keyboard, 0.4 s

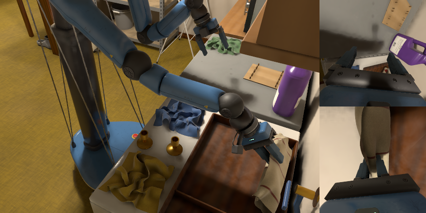R 353 662 497, 66 67 -34, -59 74 31, 23. L 243 590 1030, 47 85 -24, 79 -52 -31, 90. Base. Camera 1610, 0 67 74, 100 0 0

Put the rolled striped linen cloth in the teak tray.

R> d1 f13 s1 x8
